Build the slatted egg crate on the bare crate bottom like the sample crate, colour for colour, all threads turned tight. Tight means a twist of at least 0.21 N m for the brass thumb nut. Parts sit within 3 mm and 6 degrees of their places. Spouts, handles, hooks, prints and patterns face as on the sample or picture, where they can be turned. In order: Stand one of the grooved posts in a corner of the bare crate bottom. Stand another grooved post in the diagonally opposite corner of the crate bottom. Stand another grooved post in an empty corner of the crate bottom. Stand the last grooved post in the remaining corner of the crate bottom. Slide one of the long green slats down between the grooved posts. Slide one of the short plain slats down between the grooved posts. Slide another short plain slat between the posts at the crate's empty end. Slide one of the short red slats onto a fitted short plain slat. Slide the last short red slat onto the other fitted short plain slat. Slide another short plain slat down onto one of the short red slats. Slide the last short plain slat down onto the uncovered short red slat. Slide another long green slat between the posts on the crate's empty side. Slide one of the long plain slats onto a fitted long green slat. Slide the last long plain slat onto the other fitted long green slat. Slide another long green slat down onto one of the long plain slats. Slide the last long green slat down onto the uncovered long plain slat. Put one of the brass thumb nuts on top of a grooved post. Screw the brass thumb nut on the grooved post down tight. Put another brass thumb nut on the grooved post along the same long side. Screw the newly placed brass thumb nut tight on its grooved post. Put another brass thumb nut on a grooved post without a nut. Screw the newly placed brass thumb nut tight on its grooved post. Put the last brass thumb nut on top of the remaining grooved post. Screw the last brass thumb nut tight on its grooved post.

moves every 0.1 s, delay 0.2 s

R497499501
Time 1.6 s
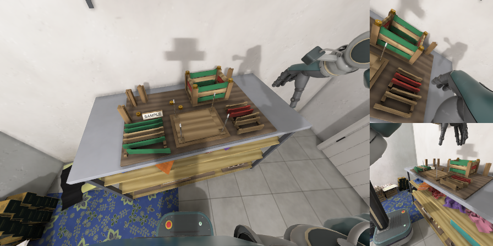C550 R590567340501600501499499600096t515488623i521606624m504606625r487607622l472604602e616565255

hold
Ri501500500r500489501l500498501
Ri502500500m501500500r500458494l502476507
Rm502500500r502436467l506446496
Ri502500500m502500500r503448447l507438468
Rr502477454l504461454
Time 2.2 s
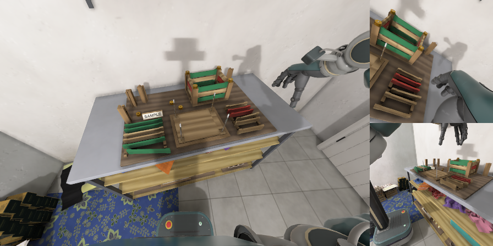C550 R590567340501600501499499600096t515488623i523605624m505606625r488564615l474579609e616566256

Rr501497475l502488462
Rr500500493
Ri500498501r500499497
R496498503499501500500t500506501i500491501m500494500l500500498
R492495508499503500500t500511501i500486501m500488500r500500499
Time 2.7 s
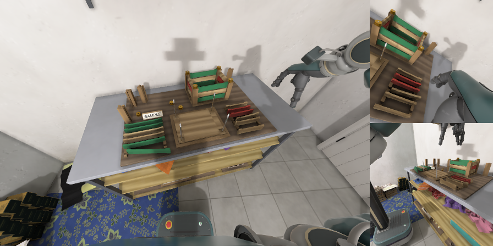C550 R590567340501600501499499600096t515488623i524605624m506606625r490540567l479539561e616566256

R486495518500505500500t500512501i500488500m500488500
R479496527500507500500t500513500i500490499m500488500
R473498535499510500500t500513500i500489500m500488500
R469500541499513500500t500513500i500488500m500488500
R467502544500515500500t500512500i500494500m500488500
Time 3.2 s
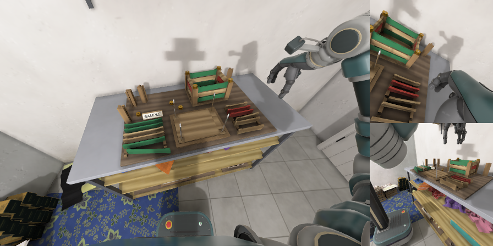C550 R582565351501600500510500600068t515505624i524586625m506589625r490540566l478539560e607568273

R466503544500516500500t500504500i500495500m500495500
R467505544500516500500t500503500i500497500m500495500
R467506544501516500500t500498500i500499500m500499500
R467507544501516500500t500509499i500496500m500494499r500500499l501500499
R467508544500516500500t500502500i500499500m500498500r500500499l501500500
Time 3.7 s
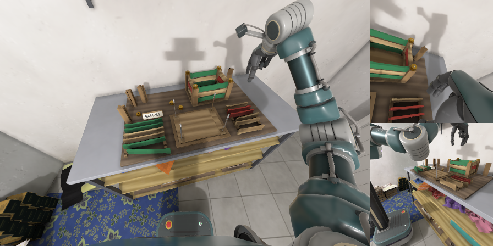C550 R565567375500600499538501592048t515515624i524577625m506578625r490540566l478539560e587567297

R468509544500516500500t500507499i500496499m500496499l500500499
R468511544501516500500t500498500i500501500m500501500r500500501
R470513541501514500500i500501500
R473514536501512500500
R480515528501509500500l501500501
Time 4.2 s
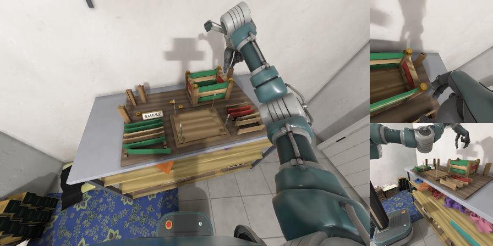C551 R549572398500600499563501578042t515518624i524576625m506575625r490540566l478539559e561560312

R487515518501506500500
R494512509501504500500
hold
R499501499r500500499
hold
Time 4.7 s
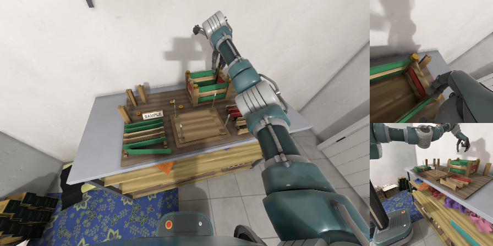C551 R543578407501600499571500571044t515517624i524576625m506576625r490540567l479539560e548555315

hold
hold
R498501499
hold
R497501498
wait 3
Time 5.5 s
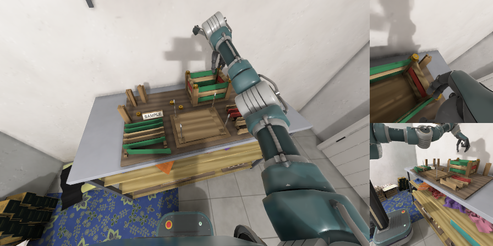C551 R542578407501600499571500571044t515517624i524576625m506576625r490540566l479539560e548556315

R499500499 B501498501
B503493502
B505486505
B508478508
B511471510
B514465512
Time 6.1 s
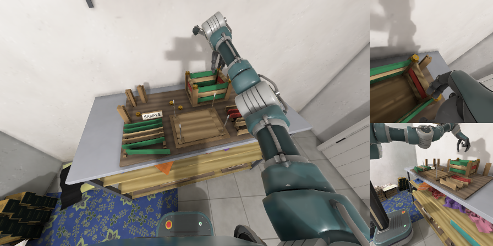C550 R543578407501600499571500571044t515517624i524576625m506576625r490540566l479539560e550556316

B516460514
B518456516
B519453517
R499500499 B520450518
B521449519
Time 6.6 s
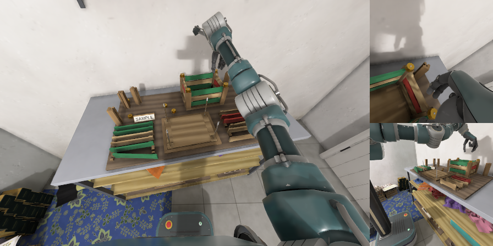C550 R543577408501600499571500571044t515517624i524576625m506576625r490540566l479539560e552555317

R514503499500500502500 B522447518
B522446518
B521447518
B520450518
R497498498 B519453517
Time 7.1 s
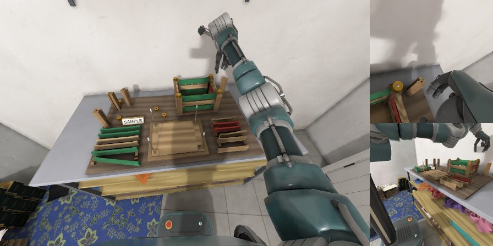C551 R548578408500600499571501571044t515517624i524576625m506576625r490540566l479539560e558556316

B517457516
B515461514
B513466512
B511472510
B509479508
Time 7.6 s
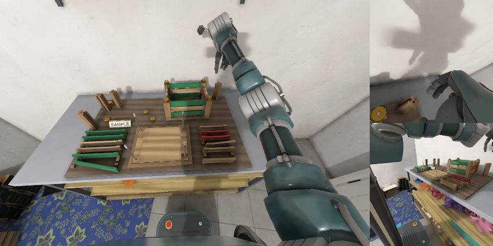C551 R548577407500600499570500571044t515517624i524576625m506576625r490540566l479539560e557556315

B506486505
B503493502
hold
hold
hold
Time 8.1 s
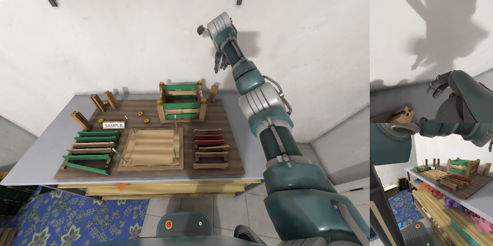C551 R547577407500600499570500571044t515517624i524576625m506576625r490540566l479539560e556556314

hold
hold
hold
hold
R499500498
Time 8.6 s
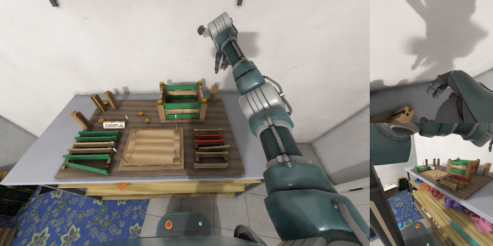C551 R548578408500600499570500571044t515517624i524576625m506576625r490540566l479539560e557556315

R498505498
R498512498
R497520499
R497527499
R496531498
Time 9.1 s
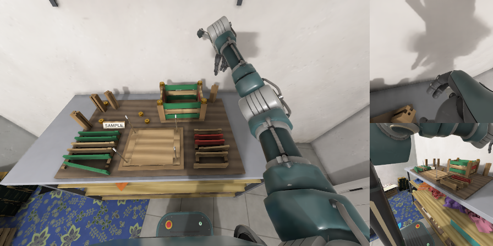C551 R548583408500600499570500571044t515517624i524576625m506576625r490540566l479539560e557559314

R497530498
R498524498
R499517498
R499509498
hold
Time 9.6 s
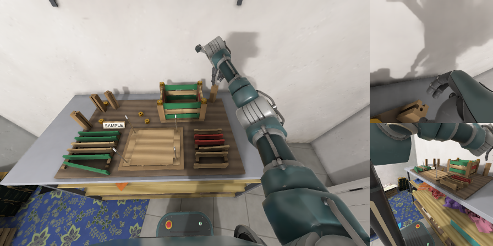C551 R547597407500600499570500571044t515517624i524576625m506576625r490540566l479539560e558568313

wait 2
R499499499
R498502499500501500500
R497506498500503499500
R497510497500504499500
R498513498
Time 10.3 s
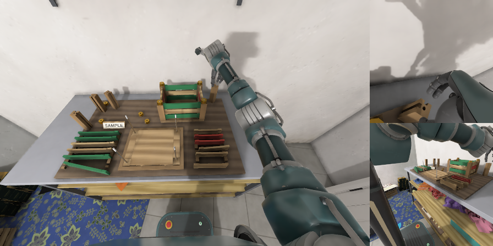C551 R546599407500600499572500570044t515517624i524576625m506576625r490540566l479539560e557568313

R500512498
R500510499
R499506499
hold
hold
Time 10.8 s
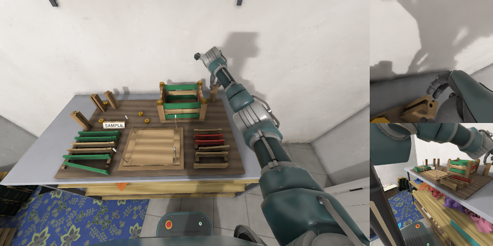C551 R546605407501600499573500568044t515517624i524576625m506576625r490540566l479539560e556571312

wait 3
R500498498
hold
R500498498
hold
hold
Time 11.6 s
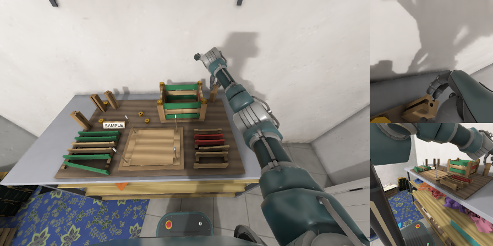C551 R546605407501600499573500568044t515517624i524576625m506576625r490540566l479539560e556571312

hold
Rt500505500i500495500m500496500
R498500498
Rm500496500
Rt500503500i500496500m500496500
Rt500503500i500496500m500496500
Ri500496500m500496500
Rt500503500i500496500m500496500
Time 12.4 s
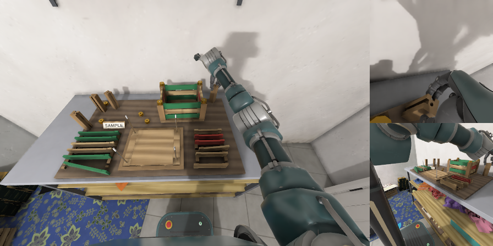C551 R546605407501600499573500568033t515522624i524570625m506570625r490540566l479539560e556571312

Rt500503500i500496500m500496500
Rt500499500i500495500m500496500
Rt500503500i500499500m500499500l500500499
R500498499t500509498i499498499m500498499r500501498l500500498
R500496499t501516496i499496498m500496498r500500497l500500497
R499491499r500500497
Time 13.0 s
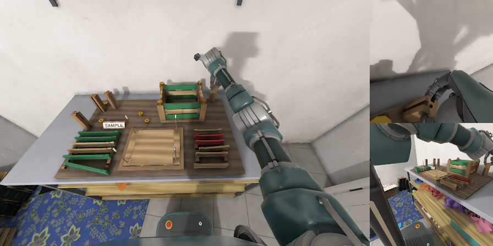C551 R546605407501600499573500568027t515524624i524566626m506566625r490540566l479539559e556571312

R499484498501499500500t501514497i499492498m500493497r500500497l501501497
R500474496501497500500t501513497r500500497
R503465492500494500500r500500497l501501498
R506459482500486500500m500493498r500500497l500500498e528494495
R508459471500478500500e542500488
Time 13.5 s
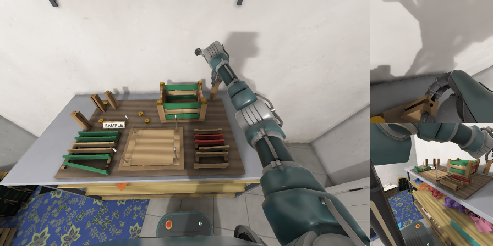C551 R547594406501600500570500572025t515526624i523566625m506566625r490540561l479540555e559568312

R505462462500473500500r500501497l500500498
R499465457500470500500
R492470454499467500500
R488474453499465500500r499501499l500501498
R484478455499464500500
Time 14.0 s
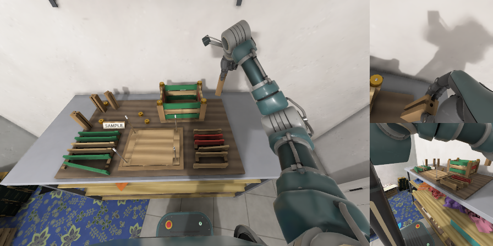C550 R548575387501600500527500596025t515526624i523566625m506566625r490541557l479540553e580571304

R481481457499464500500
R477484460499464500500r500501499
R474486463500464501500e508500495
R470487466500464501500
R466489468499465500500
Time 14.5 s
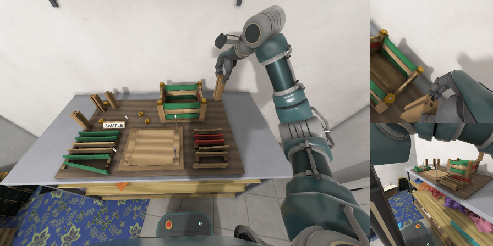C550 R538566365501600500463500593025t515526624i523566625m506566625r490542556l478541551e589572298

R461490471499465500500e492494507
R458491474499464501500e491490509
R455493476499464501500
R451494477499465501500
R448496480500467500500e474489516
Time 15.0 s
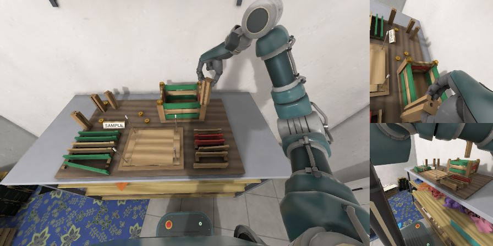C550 R518561351501600500414501550025t515526624i523566625m506566625r490542556l478541551e583568303

R448498482500469500500e473488515
R453502485499474501500e469494514
R459507488499479501500
R475512493500488500500
R490515497500495500500
